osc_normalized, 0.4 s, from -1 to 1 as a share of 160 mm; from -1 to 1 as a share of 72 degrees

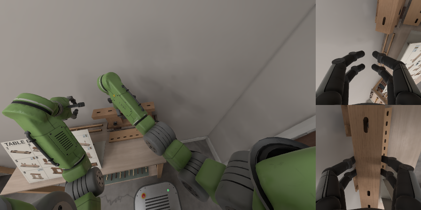R 558 124 1141, 21 -1 -98, -98 0 -21, 52, tips 18 -34 146, 18 35 146, -18 35 146, -18 -34 146. L 514 356 1257, 66 24 -71, -72 -4 -69, 17, tips 18 16 147, 18 -17 146, -18 -16 146, -18 16 146. Base. Camera 110 -12 1662, 65 -12 -75, -17 -98 0

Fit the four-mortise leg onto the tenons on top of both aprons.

[0.292, -0.008, -0.030, 0.005, 0.014, 0.001, 0.40, 0.000, 0.000, 0.000, 0.000, 0.000, 0.000, 0.000, 0.000, 0.000, 0.000, 0.000, 0.000, 0.003, 0.001, -0.001, 0.000, 0.000, 0.000, 0.73, 0.000, 0.000, 0.000, 0.000, 0.000, 0.000, 0.000, 0.000, 0.000, 0.000, 0.000, 0.000, 0.000, 0.000, 0.000]
